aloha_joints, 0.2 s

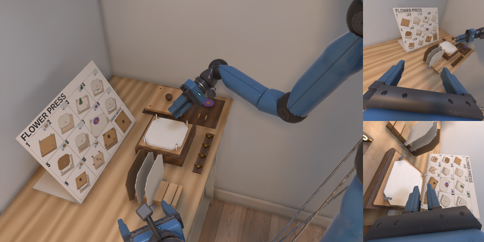R joints 31 13 78 61 -85 14, 572 -288 941, 53 69 -48, 43 27 86, 20. L joints 26 -7 127 55 -91 125, 471 206 1073, 61 -61 -50, -71 -71 0, 94. Torso joints 759. Base. Camera 265 556 1757, 23 -68 -69, -95 -31 0
[0.460, -0.123, 2.219, 0.963, -1.586, 2.181, 1.00, 0.548, 0.231, 1.365, 1.060, -1.490, 0.248, 0.22, 0.759, 0.000, 0.000, 0.000]

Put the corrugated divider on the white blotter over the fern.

[0.460, -0.123, 2.219, 0.963, -1.587, 2.181, 1.00, 0.419, 0.275, 1.399, 0.934, -1.550, 0.669, 0.22, 0.759, 0.000, 0.000, 0.000]
